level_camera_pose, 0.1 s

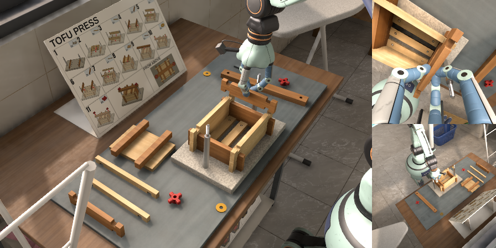R 177 701 900, -5 100 -6, 59 8 80, 6, tips 0 -15 145, 6 7 142, -5 7 142. Base. Camera 848, 1 68 74, 100 -1 0
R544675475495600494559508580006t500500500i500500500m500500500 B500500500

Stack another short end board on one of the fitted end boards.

R545676475496600494559507580000t500519489i485488488m515487487
